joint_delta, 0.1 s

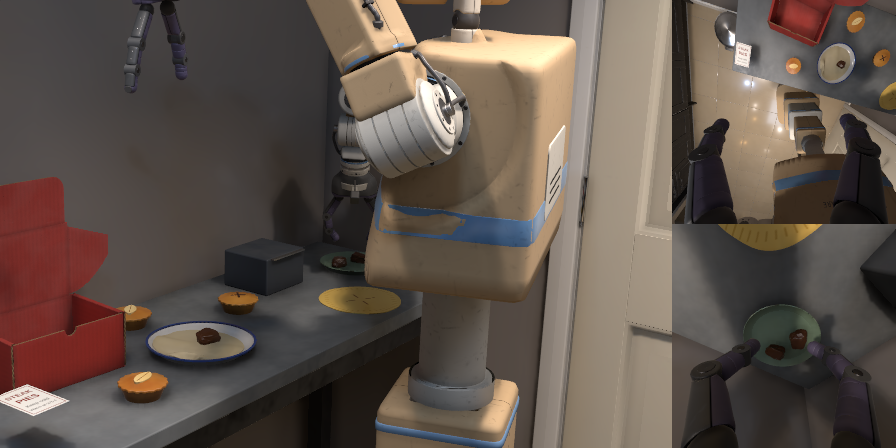R joints 91 72 -114 79 -65 -8 83, 339 -613 83, 5 -21 -98, 96 26 -1, 55, tips 0 -36 146, 0 36 146. L joints 153 -9 -146 64 -74 82 -130, 399 153 493, 1 0 -100, 0 -100 0, 126, tips 0 75 146, 0 -74 147. Torso joints 609. Base. Camera -261 1464 681, 28 -92 -26, -95 -30 3

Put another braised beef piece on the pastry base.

R470475496378537536449501t500500500i500501500 B500500500
